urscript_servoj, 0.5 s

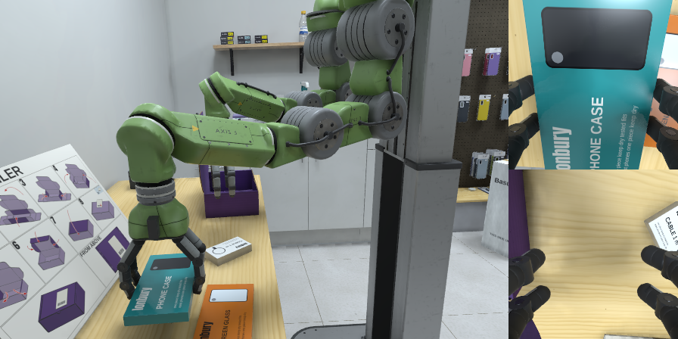R joints -35 -20 92 37 55 -136 -11, 418 62 123, -1 7 -100, -14 99 7, 79, tips 18 -47 147, 18 48 147, -18 48 147, -18 -48 146. L joints 28 -3 75 31 45 -127 20, 498 415 74, 1 0 -100, -100 -4 -1, 89, tips 18 53 147, 18 -52 148, -18 -52 148, -18 53 147. Torso joints 719. Base. Camera 353 932 404, -2 -97 -26, -100 3 -4
servoj([-0.6191, -0.3512, 1.6096, 0.6414, 0.9542, -2.3707, -0.1841]) # right
rq_move(95) # right
set_thumb([0.018, -0.047, 0.147]) # right
set_index([0.018, 0.048, 0.147]) # right
set_middle([-0.018, 0.048, 0.147]) # right
set_ring([-0.018, -0.048, 0.146]) # right
servoj([0.4812, -0.0606, 1.3095, 0.5325, 0.7899, -2.2160, 0.3469]) # left
rq_move(74) # left
set_thumb([0.018, 0.053, 0.147]) # left
set_index([0.018, -0.052, 0.148]) # left
set_middle([-0.018, -0.052, 0.148]) # left
set_ring([-0.018, 0.053, 0.147]) # left
set_torso([0.719])
set_base([0.000, 0.000, 0.0000])

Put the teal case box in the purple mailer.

servoj([-0.6191, -0.3493, 1.6079, 0.6409, 0.9533, -2.3698, -0.1848]) # right
rq_move(94) # right
set_thumb([0.018, -0.048, 0.147]) # right
set_index([0.018, 0.048, 0.146]) # right
set_middle([-0.018, 0.047, 0.146]) # right
servoj([0.5203, -0.4031, 1.6862, 0.5879, 0.9085, -2.3906, 0.7540]) # left
rq_move(104) # left
set_thumb([0.018, 0.047, 0.148]) # left
set_index([0.018, -0.042, 0.148]) # left
set_middle([-0.018, -0.044, 0.148]) # left
set_ring([-0.018, 0.042, 0.147]) # left
set_base([0.000, 0.000, 0.0001])
